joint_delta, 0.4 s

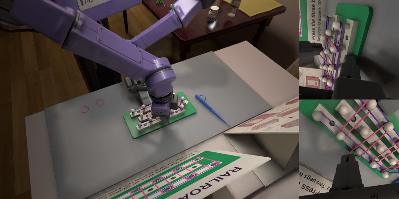R joints 110 13 42 90 -54 -48 32, 526 -60 62, 10 10 -99, -65 76 1, 2. L joints 80 5 52 112 -140 -100 64, 413 -54 32, 81 -20 -55, -54 13 -83, 0. Torso joints 822. Base. Camera 760 -314 612, -48 38 -79, 64 77 -1

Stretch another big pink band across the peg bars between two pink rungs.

R482464512475490496529502 L500499497494503519492500 B500500500
